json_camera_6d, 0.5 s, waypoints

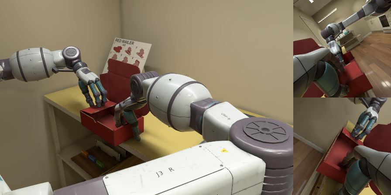R -70 134 957, 10 90 42, -63 -27 73, 87, tips 21 4 154, 30 112 155, 6 111 155. L -223 26 1056, 26 96 15, -68 7 73, 43, tips 21 -27 153, 30 -91 155, 6 -90 154. Base. Camera 1377, 0 -92 -40
{"right": {"position": [-0.070, 0.134, 0.957], "rotation": [-0.768, 0.341, -0.543, -0.633, -0.268, 0.726], "gripper": 0.087, "thumb": [0.021, 0.004, 0.154], "index": [0.030, 0.112, 0.155], "middle": [0.006, 0.111, 0.155]}, "left": {"position": [-0.223, 0.026, 1.056], "rotation": [-0.683, 0.287, -0.672, -0.685, 0.071, 0.725], "gripper": 0.043, "thumb": [0.021, -0.027, 0.153], "index": [0.030, -0.091, 0.155], "middle": [0.006, -0.090, 0.154]}, "base": [0.000, 0.000, 0.000]}

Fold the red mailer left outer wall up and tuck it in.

{"right": {"position": [-0.070, 0.145, 0.961], "rotation": [-0.764, 0.344, -0.546, -0.632, -0.229, 0.740], "gripper": 0.091, "thumb": [0.021, 0.004, 0.154], "index": [0.032, 0.119, 0.155], "middle": [0.006, 0.111, 0.154]}, "left": {"position": [-0.221, 0.045, 1.063], "rotation": [-0.682, 0.287, -0.673, -0.731, -0.242, 0.638], "gripper": 0.043, "thumb": [0.022, -0.027, 0.153], "index": [0.030, -0.090, 0.154], "middle": [0.006, -0.089, 0.155]}, "base": [0.000, 0.000, 0.000]}
